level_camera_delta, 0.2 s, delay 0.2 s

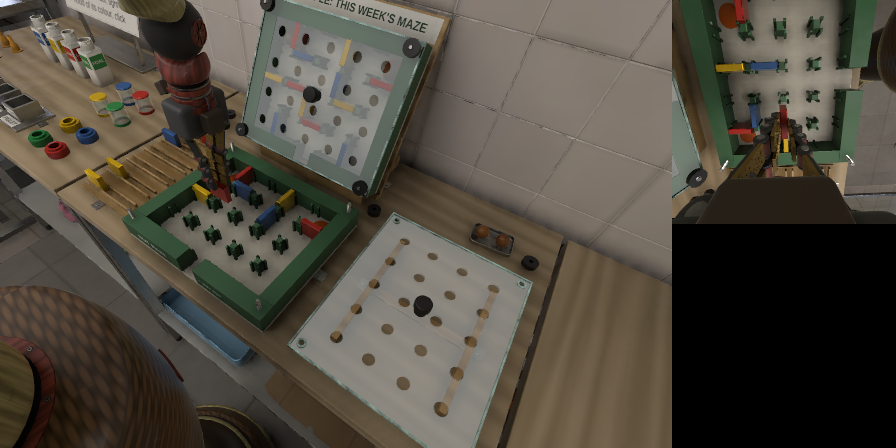R -219 476 521, 0 100 -1, -57 -1 -82, 12. Base. Camera 1453, 4 76 65, 100 -5 0

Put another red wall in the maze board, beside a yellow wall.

R498516499500500500497 B500500500
